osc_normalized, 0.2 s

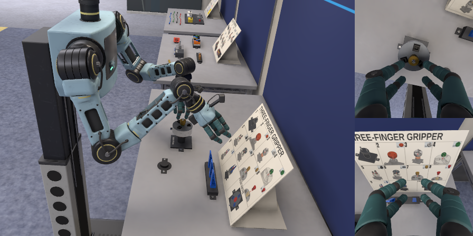R 520 -151 260, 69 0 -73, 0 -100 0, 28, tips 19 -22 131, 19 22 131, -19 22 131, -19 -22 131. L 381 155 159, -1 0 -100, 25 -97 0, 35, tips 19 25 131, 19 -26 131, -19 -25 131, -19 25 131. Base. Camera 341 -1059 837, 2 87 -50, 100 1 6

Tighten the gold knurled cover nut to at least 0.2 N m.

[0.000, 0.000, 0.000, 0.000, 0.000, 0.000, 0.50, 0.000, 0.000, 0.000, 0.000, 0.000, 0.000, 0.000, 0.000, 0.000, 0.000, 0.000, 0.000, -0.021, -0.008, -0.028, -0.028, 0.075, 0.127, 0.37, 0.000, 0.000, 0.000, 0.000, 0.000, 0.000, 0.000, 0.000, 0.000, 0.000, 0.000, 0.000, 0.000, 0.000, 0.000]
